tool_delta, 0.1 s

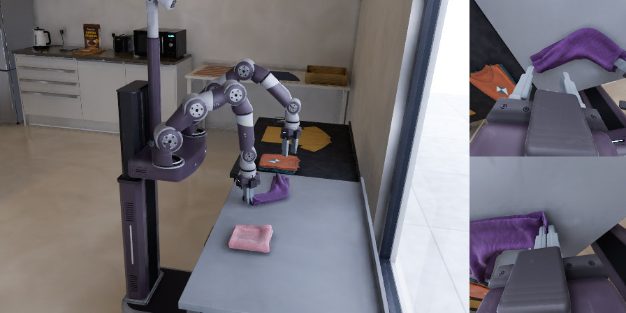R 92 887 1727, 5 100 3, -87 6 -50, 5. L 283 732 1928, 0 100 0, -71 0 -70, 55. Base. Camera 1723, 1 37 93, 100 -4 0

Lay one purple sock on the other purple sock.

R499493492497499500496 L500500500 B500500500
